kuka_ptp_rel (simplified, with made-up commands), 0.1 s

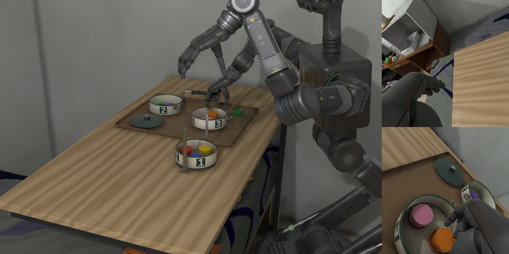R joints 121 73 -124 140 50 -73 87, 396 -279 79, -2 1 -100, 98 -21 -2, 36, tips 14 12 124, 15 82 126, 6 44 74, -10 40 66, -21 39 59. L joints 108 43 -41 83 65 -115 26, 524 318 424, 0 0 -100, -100 0 0, 96, tips 15 12 123, 21 -106 124, 4 -106 125, -13 -107 122, -28 -104 102. Torso joints 212. Base. Camera 672 1602 832, -8 -91 -41, -100 9 1

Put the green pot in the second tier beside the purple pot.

R: PTP_REL {A1 0.07, A2 7.61, A3 1.06, A4 0.65, A5 3.73, A6 3.67, A7 -13.65}
L: PTP_REL {A1 -0.05, A2 0.00, A3 -0.03, A4 -0.04, A5 -0.02, A6 0.06, A7 -0.03}
